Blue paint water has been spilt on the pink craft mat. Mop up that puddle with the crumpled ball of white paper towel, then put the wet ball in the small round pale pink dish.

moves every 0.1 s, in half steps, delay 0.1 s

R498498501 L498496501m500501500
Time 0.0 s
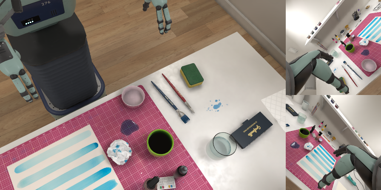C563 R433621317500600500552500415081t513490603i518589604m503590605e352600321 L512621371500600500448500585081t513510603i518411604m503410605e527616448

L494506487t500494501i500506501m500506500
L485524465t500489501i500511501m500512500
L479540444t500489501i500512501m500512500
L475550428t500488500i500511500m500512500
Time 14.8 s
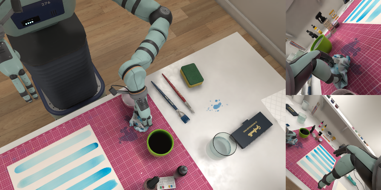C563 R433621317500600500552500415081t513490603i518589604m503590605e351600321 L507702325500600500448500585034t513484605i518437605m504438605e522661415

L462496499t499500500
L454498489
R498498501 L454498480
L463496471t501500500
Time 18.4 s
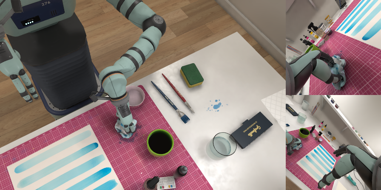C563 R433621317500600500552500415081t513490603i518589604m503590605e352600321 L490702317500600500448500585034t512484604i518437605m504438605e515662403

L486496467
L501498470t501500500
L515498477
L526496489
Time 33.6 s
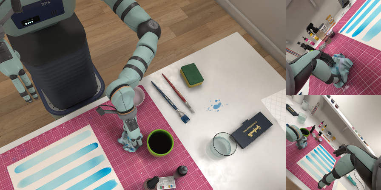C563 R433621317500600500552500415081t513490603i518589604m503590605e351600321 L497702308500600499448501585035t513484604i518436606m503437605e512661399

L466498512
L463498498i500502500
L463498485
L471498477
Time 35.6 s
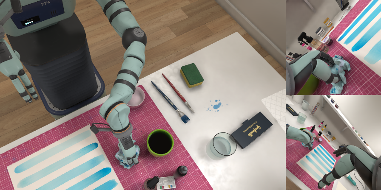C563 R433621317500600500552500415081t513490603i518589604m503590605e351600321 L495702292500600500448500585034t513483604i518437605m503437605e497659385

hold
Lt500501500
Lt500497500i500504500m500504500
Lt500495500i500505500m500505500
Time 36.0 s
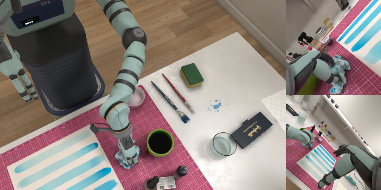C563 R433621317500600500552500415081t513490603i518589604m503590605e351600321 L495702292500600500448500585033t513483604i518438605m504437605e498659385

Lt500496500
Lt500496500i500505500m500505500
Lt500496500i500505500m500505500
Lt500496500i500505500m500505500
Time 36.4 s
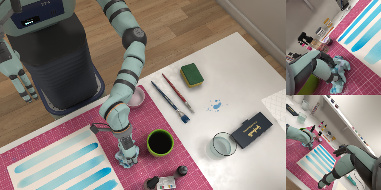C563 R433621317500600500552500415081t513490603i518589604m503590605e351600321 L495702291500600500448500585025t513479604i518442605m504442605e498659385

Lt500496500i500506500m500505500
Lt500496500i500506500m500505500
Lt500496500i500507500m500505500
Lt500495500i500507500m500505500
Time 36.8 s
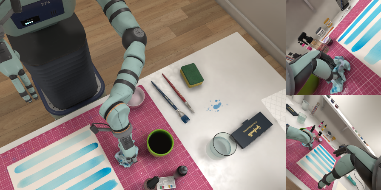C563 R433621317500600500552500415081t513490603i518589604m503590605e351600321 L495702291500600500448500585014t513475605i518448606m504449605e498659385

Lt500495500i500508499m500505500
Lt500495500i500509499m500506500
Lt500495500i500508499m500506500
Lt500494500i500508499m500506500
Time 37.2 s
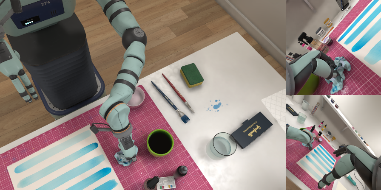C563 R433621317500600500552500415081t513490603i518589604m503590605e351600321 L495702291500600500448500585002t513470605i518455606m504455606e498659385

Lt500494500i500507498m500506500
Lt500493499m500506499
Lt500495499i499502499m500502499
Lt500491497i499505498m500503498
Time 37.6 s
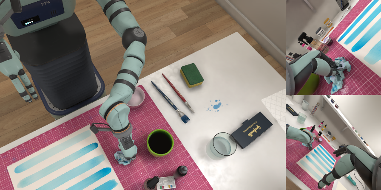C563 R433621317500600500552500415081t513490603i518589604m503590605e351600321 L495702292500600500448500585000t513469606i518458606m504459606e498659385

hold
hold
L500494504i499505498
L501486506
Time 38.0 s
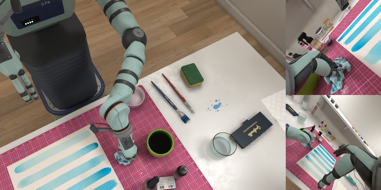C563 R433621317500600500552500415081t513490603i518589604m503590605e351600321 L495702292500600500448500585000t512469606i518458605m504460605e497659385

L501472511
L501456515
L500440522
L501424533e529466513
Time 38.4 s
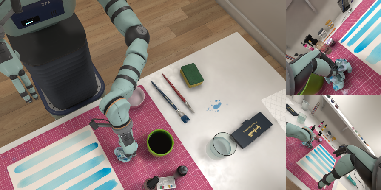C563 R433621317500600500552500415081t513490603i518589604m503590605e351600321 L495693294500600500448500585000t512469606i518458605m504460605e501656387

L502422548
L504440572
L506464589
L508486597
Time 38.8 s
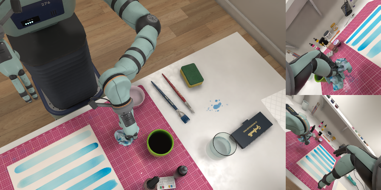C563 R433621317500600500552500415081t513490603i518589604m503590605e351600321 L496681309500600499448501585000t512469606i518458605m504460605e513651397

L507498599
L507504599
L506504602
L506504602
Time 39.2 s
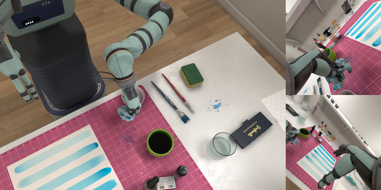C563 R433621317500600500552500415081t513490603i518589604m503590605e351600321 L497681328500600499448501585000t512469606i518458605m504460605e521651409

L506504593
L503504574
L503502550
L501500524
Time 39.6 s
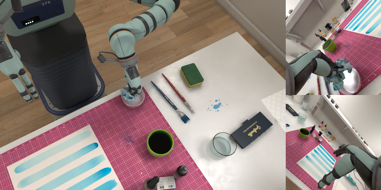C563 R433621317500600500552500415081t513490603i518589604m503590605e351600321 L498682347500600499448501585000t512469606i518458605m504460605e529649428

hold
hold
L498496501
hold
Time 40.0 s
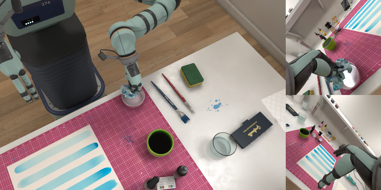C563 R433621317500600500552500415081t513490603i518589604m503590605e352600321 L498683347500600500448500585000t512469606i518458605m504460605e529649428

L498496501
L496498484
L495498462
L494498438
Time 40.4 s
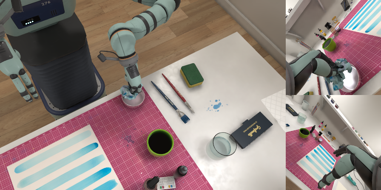C563 R433621317500600500552500415081t513490603i518589604m503590605e352600321 L498683343500600500448500585000t512469606i518458605m504460605e528649424

L491498419
L489500411
L490500409
L491504411
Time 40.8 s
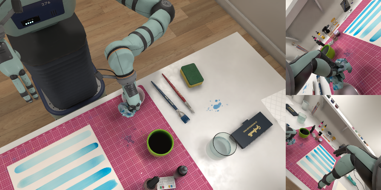C563 R433621317500600500552500415081t513490603i518589604m503590605e352600321 L497683326500600501448499585000t512469606i518458605m504460605e523652412

L490514413
L493538436
L494560465
L497562486
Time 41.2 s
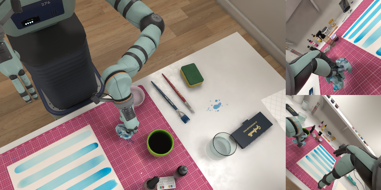C563 R433621316500600500552500415081t513490603i518589604m503590605e351600321 L495692309500600501448499585000t512469606i518458605m504460605e512657398

L501550497
L499536503
L499524503
L499512503
